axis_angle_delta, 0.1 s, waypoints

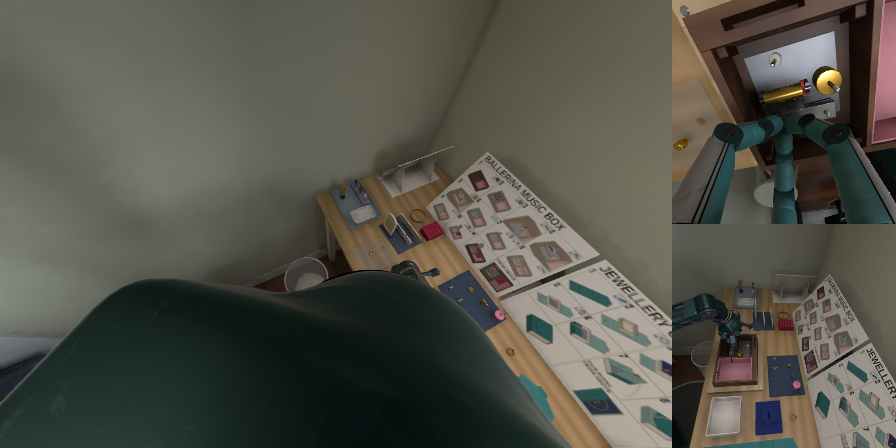R 341 -73 828, -1 0 -100, -99 -13 1, 4, tips 0 -10 152, 9 5 152, -9 5 152. Base. Camera 87 30 1607, 43 22 -88, 45 -89 0

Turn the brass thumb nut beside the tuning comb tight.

position: 0.0 0.0 0.2; rotation: -0.04 -0.10 0.99 6.6; gripper: 0.4; thumb: 0.0 0.0 0.0; index: 0.1 0.1 0.0; middle: -0.1 0.0 0.1
base: 0.0 0.0 0.0
